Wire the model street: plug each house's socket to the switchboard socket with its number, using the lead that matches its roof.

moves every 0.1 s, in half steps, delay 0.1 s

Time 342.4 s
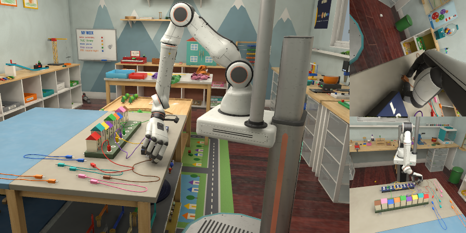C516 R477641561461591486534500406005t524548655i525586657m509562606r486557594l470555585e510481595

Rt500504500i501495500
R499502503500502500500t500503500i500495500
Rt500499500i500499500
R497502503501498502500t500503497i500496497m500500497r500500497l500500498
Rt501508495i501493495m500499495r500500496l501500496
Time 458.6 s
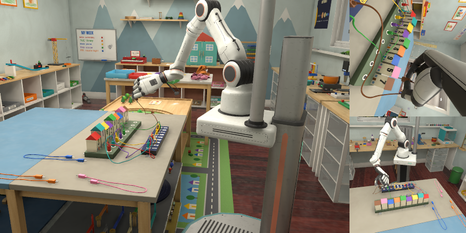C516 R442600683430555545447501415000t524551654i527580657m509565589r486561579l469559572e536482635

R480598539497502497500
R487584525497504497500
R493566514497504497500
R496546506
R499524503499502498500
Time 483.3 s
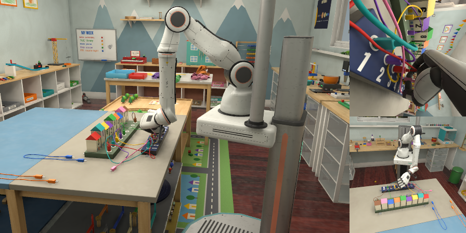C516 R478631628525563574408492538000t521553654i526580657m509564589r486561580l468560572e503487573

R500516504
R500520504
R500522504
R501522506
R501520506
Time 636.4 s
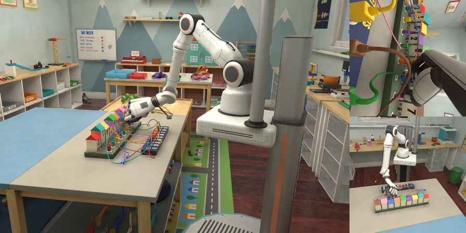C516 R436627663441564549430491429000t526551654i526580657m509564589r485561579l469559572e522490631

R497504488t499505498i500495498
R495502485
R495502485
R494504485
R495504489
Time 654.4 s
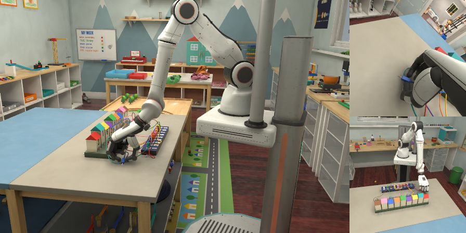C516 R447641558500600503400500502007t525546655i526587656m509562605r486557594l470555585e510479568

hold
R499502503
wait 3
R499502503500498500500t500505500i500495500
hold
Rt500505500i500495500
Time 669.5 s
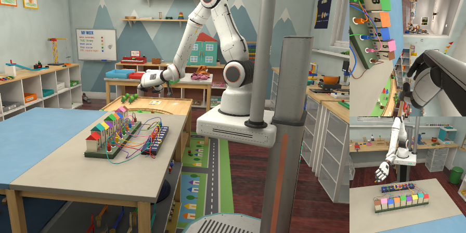C516 R461587681485558580401487491009t524544655i525588657m509562605r486557594l470556584e543461605

R430556431497448499500
R433568433497444499500
R442580443496444500500
R451592449496446500500
R467594464496458502500
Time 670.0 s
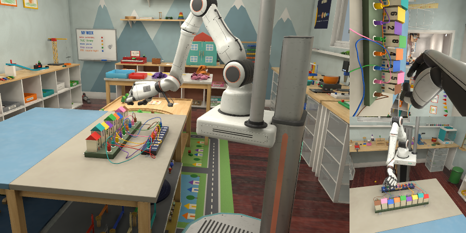C516 R442605663451559564416489447009t524544655i525588657m509562605r486558594l470556584e530473617

R479586478496472502500
R490568491
R495548498
R498524501498498501500
hold
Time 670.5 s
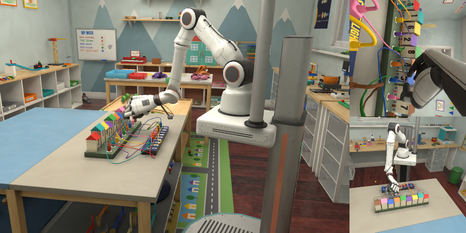C516 R439620659443560557423487437009t524544655i525588657m509562605r486558594l470556584e523484626

hold
R499504503
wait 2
R499514503
R498526505
R498530505
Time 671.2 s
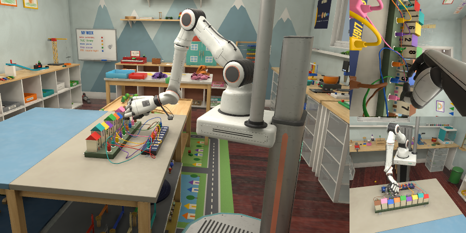C516 R439623659443560557424487437009t524544655i525588657m509562605r486558594l470556584e522487627

R498530505
R496526506
R494522507
R493518510
R493520510
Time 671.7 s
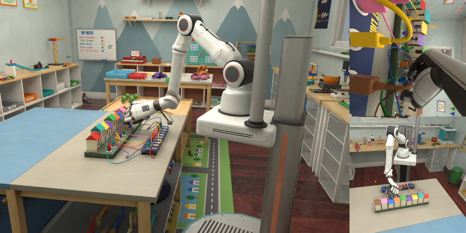C516 R438628660443560557424487437009t524544655i525588657m509562605r486558594l470556584e519492630

R492516512
R490512513
R495508509
hold
hold
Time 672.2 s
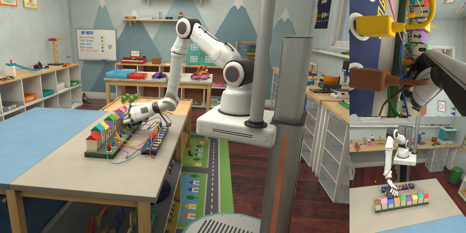C516 R437631662443560556424487437009t524544655i525588657m509562605r486558594l470556584e518494631

R497504503500498500500t500504500i500498500
Rt500508500i500495500
Rt500507500
R499502503500502500500t500504500i501494500
R499502503500500500500t500497500i501494500
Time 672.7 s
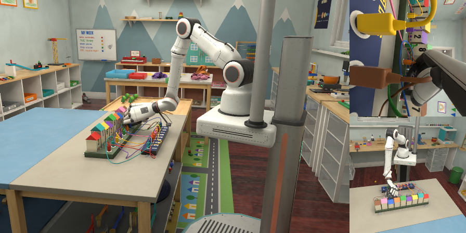C516 R436631662443560556424487436001t524551655i525585657m509562605r486558594l470556584e518495631

hold
Rt500499500i500498499
R502504504500502500500t501512495i502488493m500500498r500500498l500500498
Rt503523488i504479486m500500495r500500496l501500496
Rt504530483i506472481r500500496
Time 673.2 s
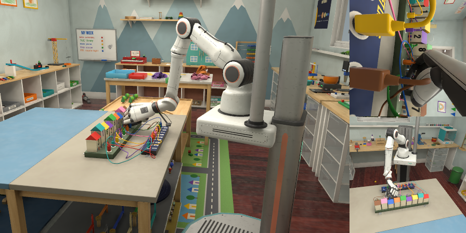C516 R436631662443560557423487437000t524552654i526581656m509562603r486557592l470556583e518494631

Rm500500495r500500496l501501496
Rm500500496r500500496l501501496
Rm500500496r500500496
R501504502m500500496r499501496l500501497
R499506503m500500496r499501496l500501497
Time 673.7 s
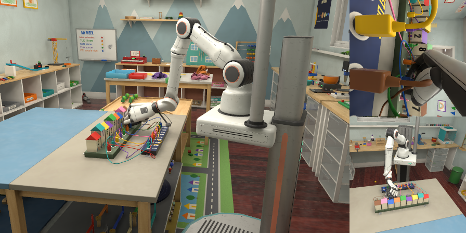C516 R436631662443560557423487437000t524553653i526581656m509562596r486557586l470557577e518495631

R498510501m500500496r500501496l500501497
R498514501m500500496r500501496l500501497
R499516503
R499518503m500501497r499502498l500501498
R501520502
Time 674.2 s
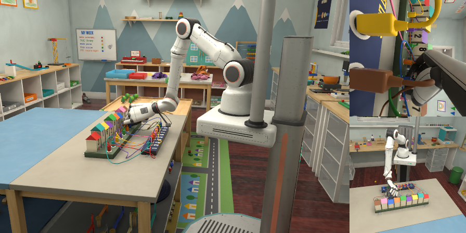C516 R436631663443560557423487437000t523553653i526581656m509562591r486559581l469559573e517495631

Ri506473483m500502499r499502499
R500516500499500498500
R500512500
hold
hold
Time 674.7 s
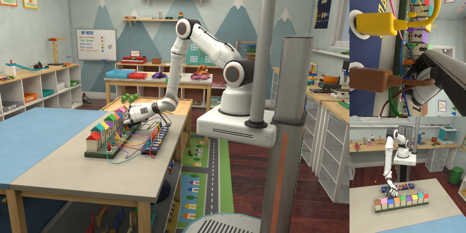C516 R436632663444560556423487437000t523553653i526581656m509564589r485560580l469559572e517495631

R501510502500498500500t505524486i505475484l500500501
Rt504513493i503486492m500499506r500498503l500500504
Rt502498500i500501499m500501510r500497509l501497510
R500510500t501492502i498508501m500498514r501495509l501498506
Rt501491502i498509501r500499510l501499504
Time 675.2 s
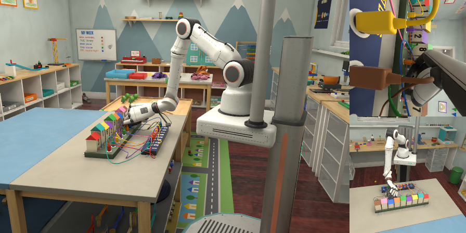C516 R436632662443560556424487436001t524551653i526583655m509563599r486557588l469557580e518495631

Rt501492502i499508502r500500506l500500502
R501502502t500497501m500500502r500500503
R501494502r500500501l500500502
R503472497t500501500m500500501l501500502
R506446489
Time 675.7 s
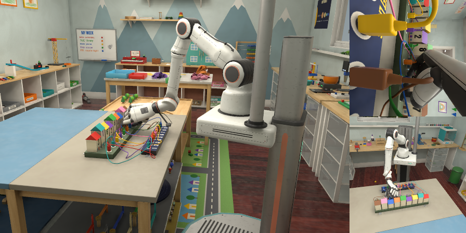C516 R437630662443560556424487436011t524544655i525591657m509562605r486556593l469557583e519493630

R505418478i500498499l501499501
R502402466500498500500l501499501
R497394449i500497499
R493404435500500500500i500498500
R489418422i500499500
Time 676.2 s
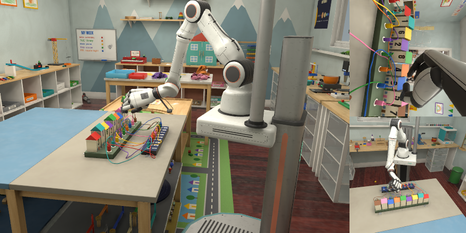C516 R437604650442560556424487436010t525544655i525589656m509561605r486556594l470556584e529472614

R485430408
R483446398
R480464391501498502500
R479486389
R478504387
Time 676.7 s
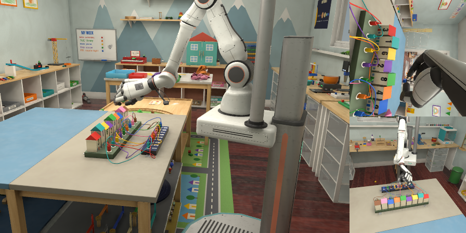C516 R433591622442559556424487436009t525544655i525589657m509561605r486556594l470556584e536461594

R478528387
R480548397501498502500
R484570409
R486584425
R488588448
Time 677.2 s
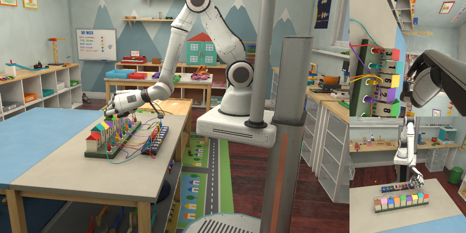C516 R428605595442558557425488436009t525544655i525589657m509561605r486556594l470556584e520469582

R493584470
R497566488
R499544498
R499522503
hold
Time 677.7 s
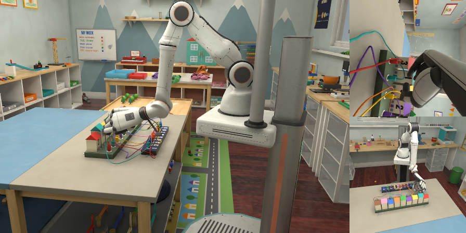C516 R427620590441558556425487435009t525544655i525589657m509561605r486556594l470556584e507481580

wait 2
R499502503
R500504500
R504510498
R507514497
R509516496
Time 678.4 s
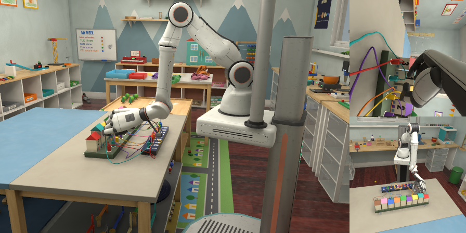C516 R428620589441558556425487435009t525544655i525589657m509561605r486556594l470556584e506482579

R505520498
R500526500
R496530506
R493530510
R492528512
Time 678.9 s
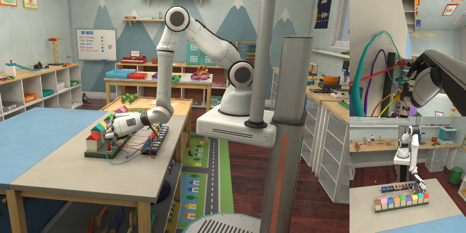C516 R428626589441558556425487435010t525544655i525589657m509561605r486556594l470556584e502488579

R494526511i500499500
R495520509
hold
hold
Ri500498500
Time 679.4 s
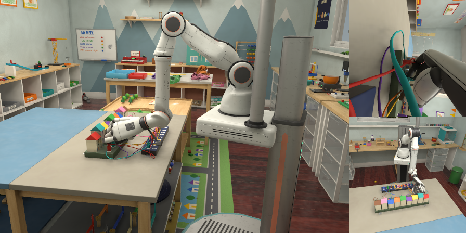C516 R427630590441558556425487435009t525544655i525589657m509561605r486556594l470556584e500491580

hold
Rt500505500i501494500
R499504503500498500500
Ri501494500
Rt500503500i501494500
Ri500499499
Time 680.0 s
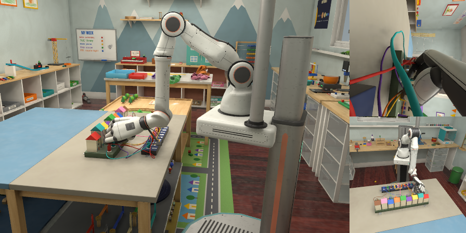C516 R427630590441558555426487435002t525549655i525584658m509561605r486556594l470556584e500491581

Rt500503499i500500499
Rt500504497i501493496
Rt502515492i504482491m500500496r500501497l500500497
Rt504524486i506473484m500499495r500500496
Rt504527485i506471482r500500496l501501496
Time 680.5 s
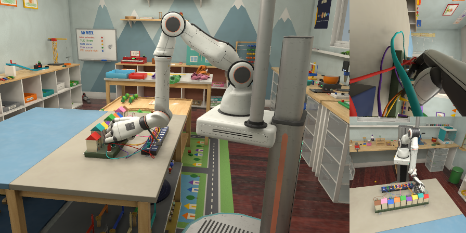C516 R427630591441558556425487435000t525552654i527581656m509561602r486557591l470556582e500491581

R503504501502500499500m500500495r500500496l501501496
R501502502t504527484m500500495r500500496
Rr500501496l500501497
Rt503528483i506472482m500500496r500501496l500501497
Rm500500496r500501496l500501497
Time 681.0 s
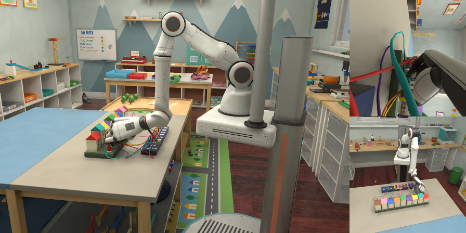C516 R427630591441558556425487435000t525552654i526580656m509561596r486557585l470558577e500491580

Rm500500496r500501496l500501497
Rm500501496r500501497l500501497
Rr499501497
Rm500502498r499502498l500501498
R501506502m500502499
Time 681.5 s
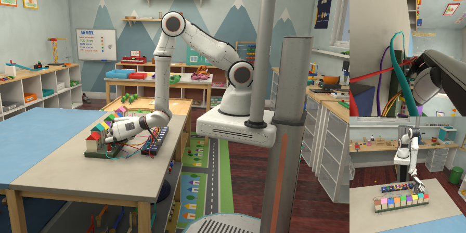C516 R427630591441558556425487435000t525552654i526580656m509562590r486559580l469559573e500491580

R499508503r500502499
R499512503r500502499
R499514503
R500516504
R500518504500500500500
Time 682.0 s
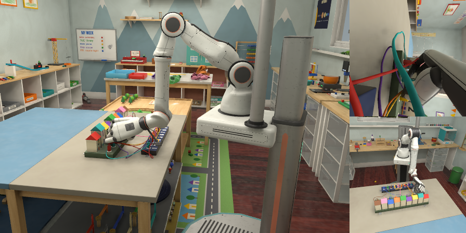C516 R427631590441558556425487435000t524552654i526581656m509564589r486561579l469560572e499492580

R500520504
hold
hold
R501514506
R501510506
hold
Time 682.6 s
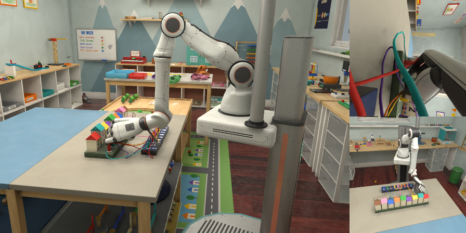C516 R427631590441559556425487435000t523552654i526580656m509564589r486561579l469560572e499492580

hold
Rt506527485i506473483l500500501
R501510506500498500500t504517491i503483490m500499505r500499502l501499502
Rt502500498i500500497m500499508r500497509l501497508
Rt502490501i499510500m500498514r500497508
R500508504t502489502i499511501r500498511
R499504503503498501500t501489502i499510502m499500507l500500502
